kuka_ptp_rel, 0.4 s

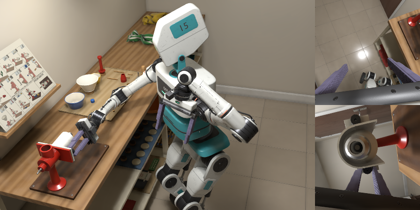R joints 53 23 -55 90 29 -17 -44, 669 54 175, 72 70 -2, -26 25 -93, 31. L joints 165 74 -108 118 -57 116 -101, 297 345 323, 30 0 -96, 48 -86 15, 128. Torso joints 319. Base. Camera 809 1389 1264, -33 -76 -56, -89 44 -7

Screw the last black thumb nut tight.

R: PTP_REL {A1 6.85, A2 3.42, A3 -10.20, A4 0.25, A5 -17.74, A6 1.97, A7 -17.64}
